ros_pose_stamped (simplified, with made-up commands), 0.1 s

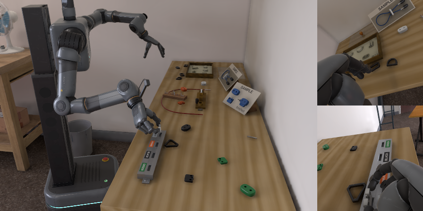R 404 -597 44, 72 -19 -67, -39 -91 -16, 15, tips 17 24 108, 26 67 109, 6 44 68, -13 42 61. L 520 199 149, 0 0 -100, -100 0 0, 96, tips 17 13 122, 29 -106 123, 6 -107 125, -18 -107 121. Base. Camera 230 -1585 592, 16 90 -40, 98 -18 -2
right_pose: {position: {x: 0.4042, y: -0.5967, z: 0.0443}, orientation: {x: 0.887, y: -0.217, z: 0.407, w: 0.008}}
right_gripper: {position: 0.0145}
right_thumb: {thumb_x: 0.0169, thumb_y: 0.0244, thumb_z: 0.1075}
right_index: {index_x: 0.0258, index_y: 0.0673, index_z: 0.1093}
right_middle: {middle_x: 0.0056, middle_y: 0.0435, middle_z: 0.0683}
right_ring: {ring_x: -0.0133, ring_y: 0.0415, ring_z: 0.0607}
left_pose: {position: {x: 0.5200, y: 0.1986, z: 0.1487}, orientation: {x: -0.707, y: 0.707, z: 0.000, w: 0.000}}
left_gripper: {position: 0.0960}
left_thumb: {thumb_x: 0.0169, thumb_y: 0.0126, thumb_z: 0.1220}
left_index: {index_x: 0.0291, index_y: -0.1060, index_z: 0.1235}
left_middle: {middle_x: 0.0056, middle_y: -0.1069, middle_z: 0.1246}
left_ring: {ring_x: -0.0180, ring_y: -0.1070, ring_z: 0.1210}
base: {forward: 0.0000, left: 0.0000, turn_left: 0.000}

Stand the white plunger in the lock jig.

right_pose: {position: {x: 0.4049, y: -0.5964, z: 0.0391}, orientation: {x: 0.885, y: -0.228, z: 0.405, w: 0.017}}
right_gripper: {position: 0.0119}
right_thumb: {thumb_x: 0.0177, thumb_y: 0.0255, thumb_z: 0.1074}
right_index: {index_x: 0.0258, index_y: 0.0641, index_z: 0.1081}
right_middle: {middle_x: 0.0056, middle_y: 0.0441, middle_z: 0.0676}
right_ring: {ring_x: -0.0134, ring_y: 0.0420, ring_z: 0.0602}
left_pose: {position: {x: 0.5200, y: 0.1984, z: 0.1487}, orientation: {x: -0.707, y: 0.707, z: 0.000, w: 0.000}}
